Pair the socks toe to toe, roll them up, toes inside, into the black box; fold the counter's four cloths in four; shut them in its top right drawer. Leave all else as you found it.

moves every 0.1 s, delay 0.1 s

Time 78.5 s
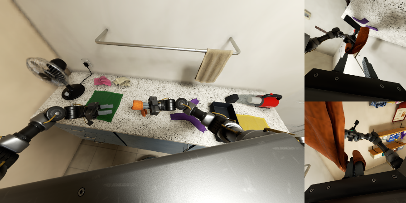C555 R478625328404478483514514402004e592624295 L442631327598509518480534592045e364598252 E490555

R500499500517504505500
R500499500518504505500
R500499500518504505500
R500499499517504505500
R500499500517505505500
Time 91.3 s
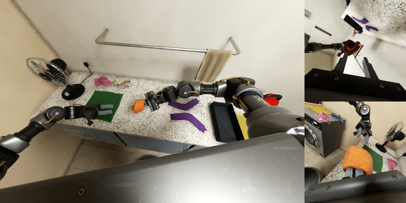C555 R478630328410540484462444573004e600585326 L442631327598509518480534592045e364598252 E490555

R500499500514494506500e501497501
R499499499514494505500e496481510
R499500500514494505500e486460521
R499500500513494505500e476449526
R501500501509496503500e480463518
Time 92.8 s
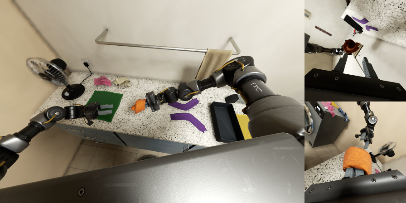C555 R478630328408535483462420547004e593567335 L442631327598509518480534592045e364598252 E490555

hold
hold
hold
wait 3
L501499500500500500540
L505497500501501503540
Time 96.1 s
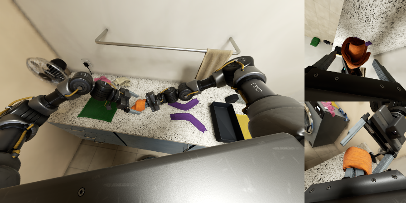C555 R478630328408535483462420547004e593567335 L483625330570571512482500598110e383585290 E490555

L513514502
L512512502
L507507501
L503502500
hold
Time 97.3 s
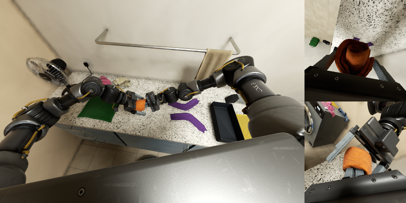C555 R478630328408535483462420547004e593567335 L489632332570571512482500598107e389590292 E490555

hold
L500500500500500500497
hold
L500499500500500500497
hold
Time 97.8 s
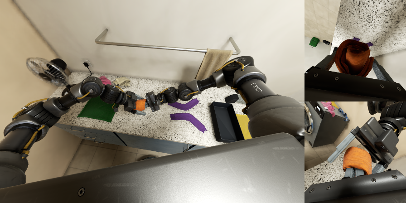C555 R478630328408535483462420547004e593567335 L489632332570571512482500598098e389590292 E490555

L500500500500500500497
hold
L500500499500500500497
hold
L500500500500500500497
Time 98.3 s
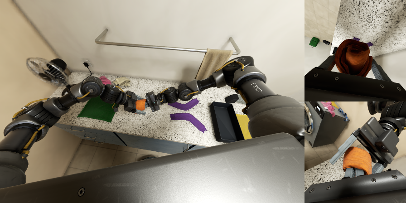C555 R478630328408535483462420547004e593567335 L489632332570571512482500598092e389590292 E490555

hold
L500500500500500500497
hold
L500499500500500500497
hold
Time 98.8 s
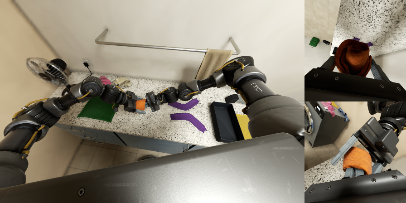C555 R478630328408535483462420547004e593567335 L489632332570571512482500598086e389590292 E490555

L500500500500500500497
hold
L500500499500500500497
hold
L500500500500500500497
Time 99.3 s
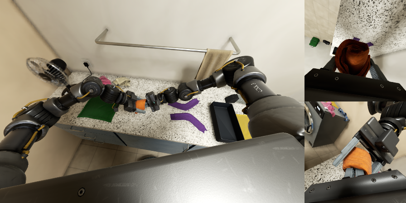C555 R478630328408535483462420547004e593567335 L489632332570571512482500598077e389590292 E490555

hold
L500500500500500500497
hold
L500499500500500500497
hold
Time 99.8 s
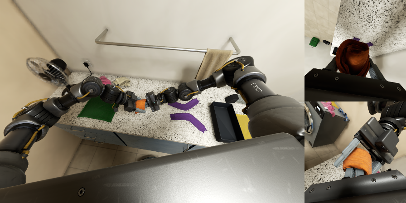C555 R478630328408535483462420547004e593567335 L489632332570571512482500598071e389590292 E490555

L500500499500500500497
hold
L500500500500500500497
hold
L500500500500500500497
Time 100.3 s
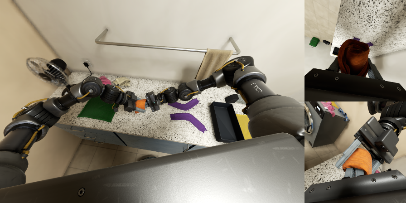C555 R478630328408535483462420547004e593567335 L489632332570571512482500598062e389590292 E490555

hold
L500500500500500500497
hold
L500499500501500500497
hold
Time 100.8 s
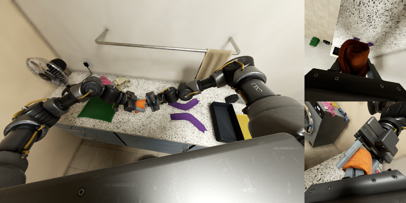C555 R478630328408535483462420547004e593567335 L489632332570571512482500598057e389590292 E490555

hold
hold
L500500500
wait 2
L500500499
hold
L501500499500500500497
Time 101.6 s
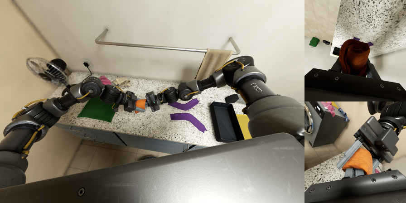C555 R478630328408535483462420547004e593567335 L489632331570571513482500598054e389590291 E490555

L501500499500500500496
L500500499500500500509
L500500500500499500497
hold
hold
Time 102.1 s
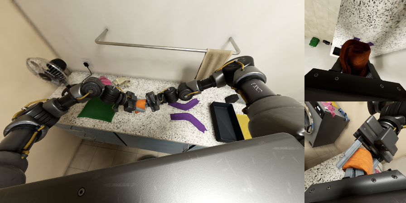C555 R478630328408535483462420547004e593567335 L489632331570571513482500598053e389590291 E490555

hold
hold
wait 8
R502499500
R504498500
R506498500
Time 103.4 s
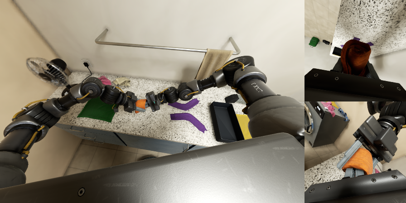C555 R479629328408535483462420546004e593567335 L490632331570571513482500598049e389590291 E490555

R508497501
R508497501e506495499
R508497501e505492500
R507497501
R506498501
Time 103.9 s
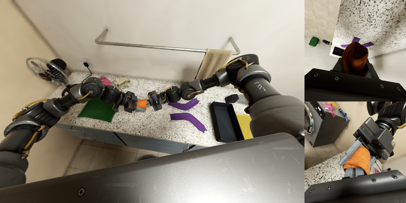C555 R482628329408535483462420547004e596565334 L490632331570570513482500598048e389590291 E490555

R504499501
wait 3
L499500500
hold
R501499500500500500510
R501499500500500500509
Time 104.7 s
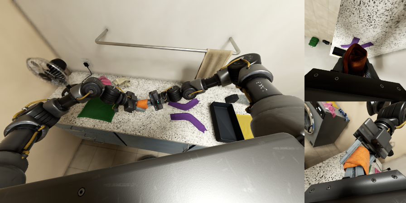C555 R483628329408535483462420547004e597564334 L490632331570571513482500598048e389590291 E490555

hold
hold
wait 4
R502500499500500500503
R504499500500500500497
R505499500
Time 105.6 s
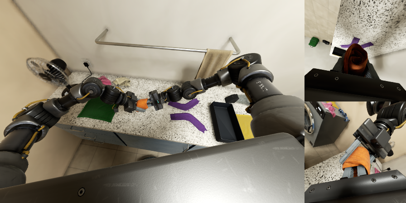C555 R483628329408535483462420547011e597564334 L490632331570571513482500598049e389590291 E490555

R506498500
R506498500
R506497501500500500503 L500500500500500500497
R505498501 L500500500500500500496
R505498501e502495500 L500500500500500500509
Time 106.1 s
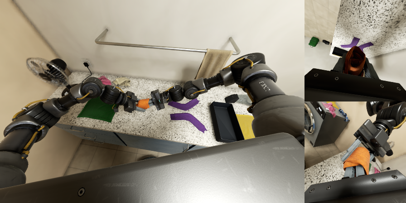C555 R486627330408535483462420547006e599563333 L490632331570571513482500598047e389590291 E490555

R505498500e502495500 L499500500500500500497
R504498500e502496500
hold
hold
hold
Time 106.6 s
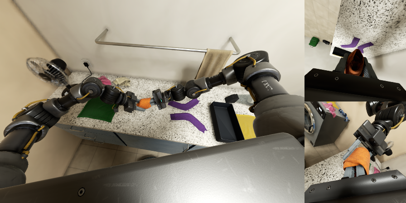C555 R488626330408535483462420547007e601561333 L490632331570571513482500598042e389590291 E490555

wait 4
L500500500500500500496
hold
L500499500500500500496
L499499501500500501496
hold
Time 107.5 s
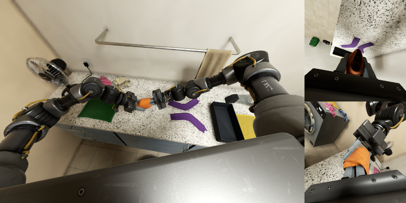C555 R488626330408535484462420547007e601561333 L490632331570571513482500598039e389590291 E490555

L499500501500500500496
hold
hold
hold
L499500501501499500496
L499500501501499500505
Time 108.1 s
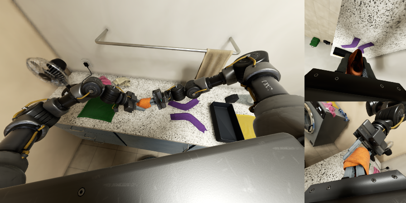C555 R488626330408534484462420546006e601561333 L490632331570571512483501598036e389590292 E490555

hold
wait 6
R502499498
R503499499
R503499499 L499500502
R504499499 L499500502500500501505
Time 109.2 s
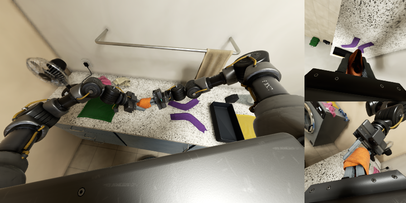C555 R488626331408534484462420546006e601561333 L490632331570570513482500598034e389590291 E490555

R504499499
R505499498 L499500501500499500505
R504499498 L499499501500499500505
R502499498 L499499501500500500505
R501499499 L500499500500500500505
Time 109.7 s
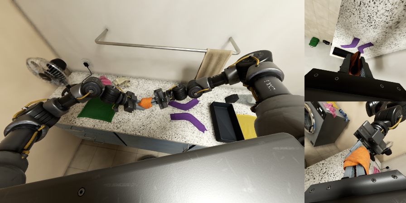C555 R490625331408534484462420547007e602560332 L490632331569571513482500598024e389590292 E490555

L500500500500500500505
L500500500500500500505
L500500500500500500505
L500499500500500500505
L500499499501500500505
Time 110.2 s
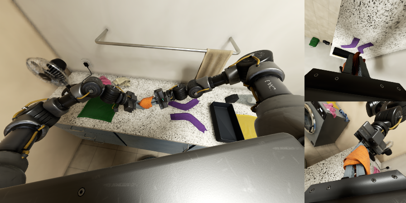C555 R490625330408535483462420547007e603560332 L489632331569571512482500598014e389590292 E490555

L500499500501500500505
L501500500500500500505
hold
L500500500500500499505
hold
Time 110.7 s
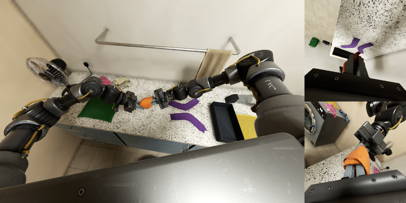C555 R490625330408535483462420547007e603560332 L489632331569571513482500598010e389590292 E490555

L500499499500500500505
hold
hold
hold
hold
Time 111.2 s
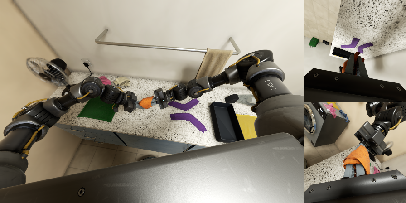C555 R490625330408535483462420547007e603560332 L489632331569571513482500598010e389590292 E490555

hold
hold
hold
hold
hold
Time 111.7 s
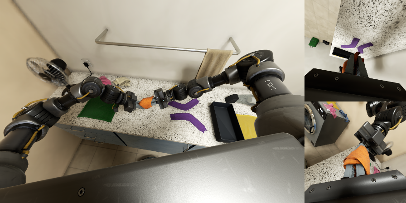C555 R490625330408535483462420547007e603560332 L489632331569571513482500598010e389590292 E490555

hold
hold
R501500501499501500500
R503499501
R504499501498501500500
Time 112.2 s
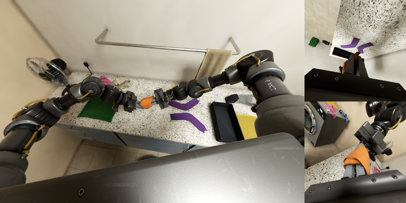C555 R491625330408534483462421548007e603560332 L489631331569571513482500598009e389590292 E490555

R505498502498501499500
R506498502498501499500 L500501499500500500505
R506497502498501500500
R506498501497501500500
R507497501497501499500
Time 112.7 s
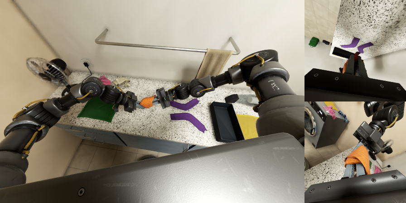C555 R493624331408534483462423551007e605559331 L490632331569571513482500598008e389590292 E490555

R507497501498501499500
R506498501498501500500
R504499500498501500500
R504498500
R502499500499500500500
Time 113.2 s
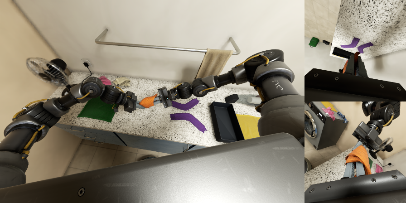C555 R496623332408534483462425555007e608558330 L490632331569571513482500598008e389590292 E490555

hold
R500500500
hold
hold
hold
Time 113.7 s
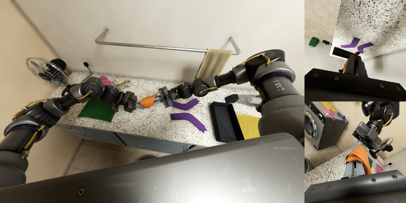C555 R497623332408534483462426555007e609558330 L490632331569571513482500598008e389590292 E490555

hold
hold
hold
hold
L500499500500500500490
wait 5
R501499500499501499500
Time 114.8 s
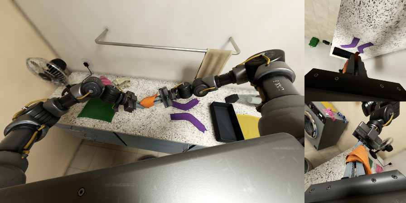C555 R496623332408534483462426555007e609558330 L490631331569571513482500598007e389590292 E490555

R503499500497501499500
R504498500496501499500
R504498501495502500500
R504498501495502500500e503497499
R505498500495502499500
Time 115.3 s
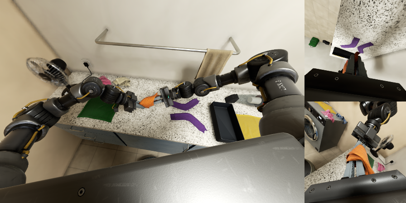C555 R498622332408534483463430561007e610557329 L490631331569571513482500598007e389590292 E490555

R504498500495502499500
R504499500495502499500
R504499501496501499500
R503498501497501499500
R502499500498501500500
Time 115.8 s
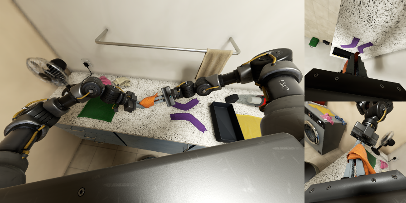C555 R500621332408535483464436568007e612556328 L490631331569571513482500598007e389590292 E490555

hold
hold
hold
hold
hold
R503498501497501499500
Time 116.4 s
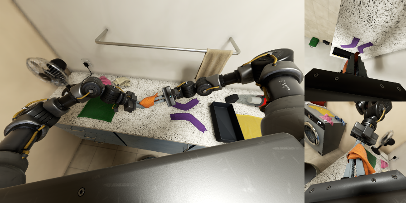C555 R501621332408534483464437569007e613556328 L490631331569571513482500598007e389590292 E490555

R506497501494502499500e509500495
R508497501492503499500e511503493
R510497501491503498500e510503493
R511496502491503498500
R511496502490504498500
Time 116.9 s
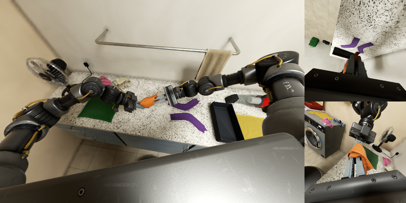C555 R504620333408535483466446576007e616557326 L490632331569571513482500598007e389590292 E490555

R511495502490504498500 L499500500
R511495502490504499500
R510496501490503499500
R509497501491503498500
R508497502492503498500
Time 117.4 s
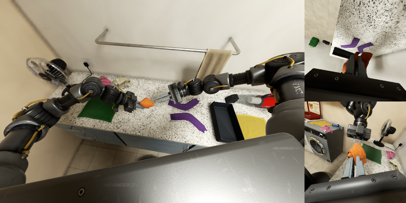C555 R510618334408534483470462587007e622556322 L489632331569571513482500598007e389590292 E490555

R507497501493503499500
hold
R501499500499500500500
hold
R500500500
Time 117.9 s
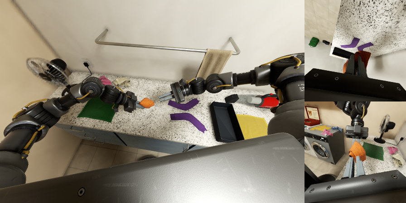C555 R513617335408534483473471592007e624555321 L489632331569571513482500598007e389590292 E490555

hold
hold
hold
hold
hold
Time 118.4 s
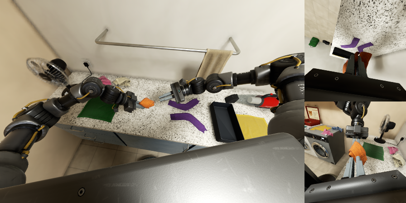C555 R513617335408534483472471592007e624555321 L489632331569571513482500598007e389590292 E490555

hold
hold
hold
hold
hold
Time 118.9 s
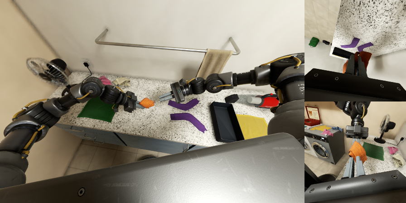C555 R513617335408534483472471592007e624555320 L489632331569571513482500598007e389590292 E490555

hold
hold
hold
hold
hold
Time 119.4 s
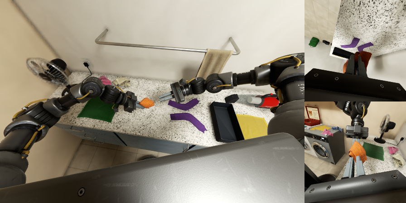C555 R513617335408534483472471592007e624555320 L489632331569571513482500598007e389590292 E490555

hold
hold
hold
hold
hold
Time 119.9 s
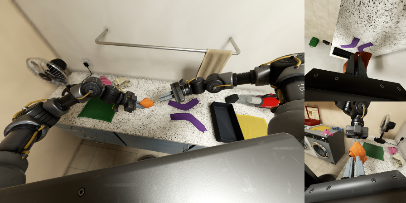C555 R513617335408534483472471592007e624555321 L489632331569571513482500598007e389590292 E490555

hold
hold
B500500498
B500500496
B500500493
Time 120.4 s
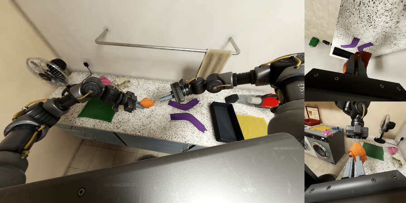C555 R513617335408534483472471592007e624555321 L489632331569571513482500598007e389590292 E490555

B500500491
B500500489
B500500487
B500500485
B500500484
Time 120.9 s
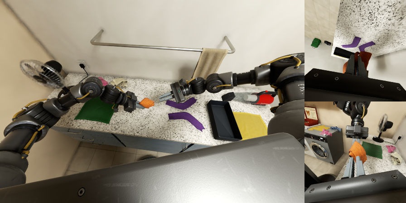C555 R513617335408534483472471592007e624555321 L489632331569571513482500598007e389590292 E490555

B500500484
B500500484
B500500483
B500500483
B500500484
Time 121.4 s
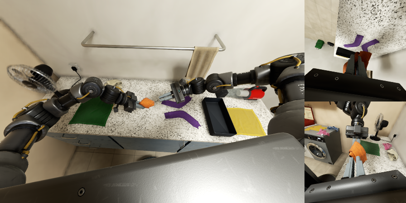C555 R513617335408534483472471592007e624555320 L489632331569571513482500598007e389590291 E490555

B500500485
B500500486
B500500488
B500500490
B500500492
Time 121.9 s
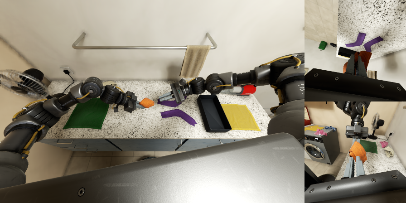C555 R513617335408534483472471592007e624555321 L489632331569571513482500598007e389590292 E490555

B500500494
B500500496
hold
B500500498
B500500496
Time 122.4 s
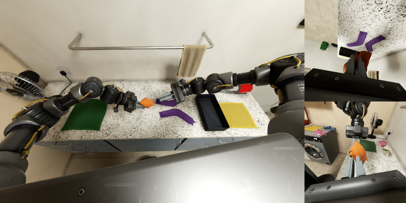C555 R513617335408534483472471592007e624555321 L489632331569571513482500598007e389590292 E490555

B500500493
B500500491
B500500489
B500500487
B500500485
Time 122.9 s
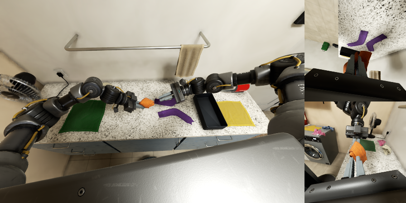C555 R513617335408534483472471592007e624555321 L489632331569571513482500598007e389590291 E490555

B500500484
B500500484
B500500483
B500500484
B500500484
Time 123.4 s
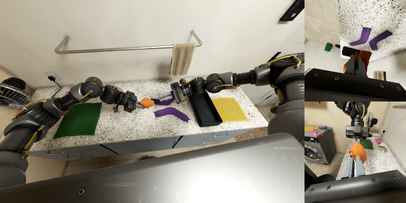C555 R513617335408534483472471592007e624555320 L489632331569571513482500598007e389590291 E490555

B500500486
B500500487
B500500489
B500500491
B500500493
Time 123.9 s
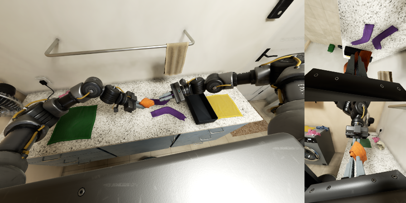C555 R513617335408534483472471592007e624555321 L489632331569571513482500598007e389590292 E490555

hold
B500500498
B500500498
B500500496
B500500494
